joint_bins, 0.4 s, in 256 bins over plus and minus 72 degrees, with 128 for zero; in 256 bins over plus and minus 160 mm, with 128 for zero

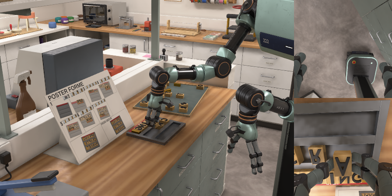R joints 34 -5 62 -9 -92 -36, 607 -220 55, 7 -9 -99, 79 61 -1, 25, tips 0 -22 145, 12 21 146, -12 20 147. L joints 17 8 97 8 -114 91, 497 282 107, 0 0 -100, 0 -100 0, 126, tips 0 75 145, 12 -74 147, -12 -74 147. Torso joints 846. Base. Camera 1261 1152 760, -38 -85 -36, -91 41 0

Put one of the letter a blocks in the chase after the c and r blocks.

128 128 122 128 134 129 21 128 128 128 128 128 128 128 128 128 128 128 128 128 128 128 255 128 128 128 128 128 128 128 128 128 128 128 128 128
